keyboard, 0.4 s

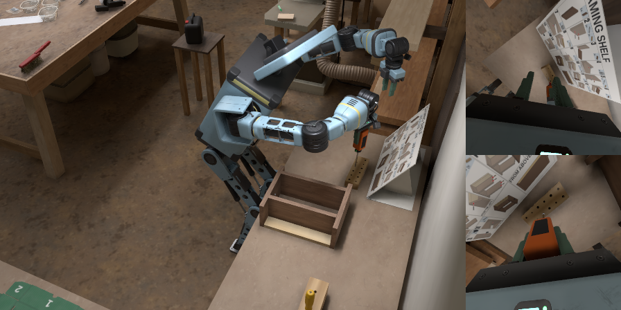R 487 1326 1511, 0 100 -1, -82 0 -58, 42. L 608 1167 1637, 1 100 -1, 35 -1 -94, 38. Base. Camera 2312, -3 68 73, 100 5 0

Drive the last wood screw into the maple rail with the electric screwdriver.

R> r19 x10
